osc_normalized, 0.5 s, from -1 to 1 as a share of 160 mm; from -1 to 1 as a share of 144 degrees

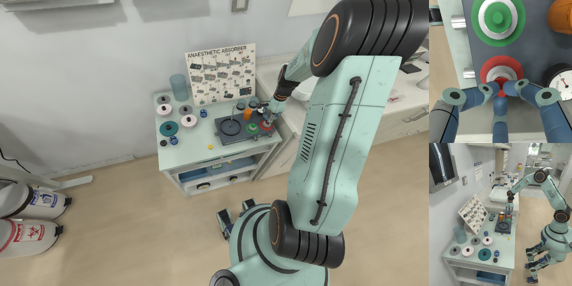R 409 -260 93, 0 0 -100, 79 -62 0, 7, tips 0 -10 146, 10 6 146, -11 6 146. Base. Head -20 59. Camera 38 187 681, 49 -18 -86, -34 -94 0

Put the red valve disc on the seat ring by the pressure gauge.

[0.003, -0.006, -0.074, 0.000, 0.000, 0.000, 1.00, 0.000, 0.000, 0.000, 0.000, 0.000, 0.000, 0.000, 0.000, 0.000, 0.000, 0.000, 0.000, 0.000, 0.000]
